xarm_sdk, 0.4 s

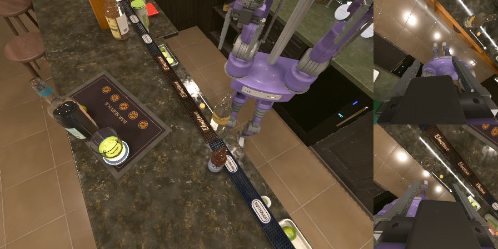R 346 -241 1316, 17 -6 -98, -10 -99 5, 80. L 312 76 1394, 0 -1 -100, 0 -100 1, 80. Camera 871 -255 1734, -45 -12 -89, -29 96 2
right.set_servo_cartesian([346.0, -241.4, 1316.1, 177.3, -9.9, -5.4])
right.set_gripper_position(850)
left.set_servo_cartesian([312.5, 76.2, 1394.3, 179.6, 0.0, 0.0])
left.set_gripper_position(850)

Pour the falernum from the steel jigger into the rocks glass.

right.set_servo_cartesian([406.5, -184.8, 1254.8, 176.4, -18.2, -9.1])
left.set_servo_cartesian([335.9, 158.7, 1394.4, 180.0, -0.1, 0.0])
